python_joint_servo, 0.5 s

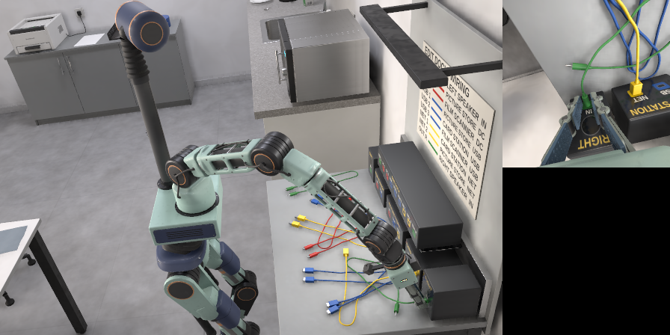R joints 36 63 6 68 18 30 -48, 666 -343 48, 41 0 -91, 0 100 0, 22. Torso joints 397. Base. Camera 313 -1231 1160, -6 83 -55, 99 -2 -13
arm.servo_j([0.637, 1.101, 0.097, 1.184, 0.309, 0.526, -0.845])
arm.gripper.move(0.022)
torso.move(0.397)
base.move(0.000, 0.000, 0.000)

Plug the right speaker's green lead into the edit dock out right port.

arm.servo_j([0.515, 0.967, -0.054, 1.331, 0.353, 0.470, -0.554])
arm.gripper.move(0.026)
